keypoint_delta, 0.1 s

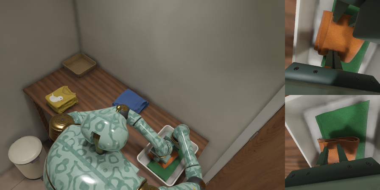R 284 1186 624, -16 98 6, 78 17 -60, 28. L 220 1201 552, 3 98 17, 79 8 -60, 3. Base. Camera 1249, 8 75 66, 99 -10 0

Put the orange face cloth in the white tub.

R496499500482492515493503507 L500500500504501497496500503 B500500500
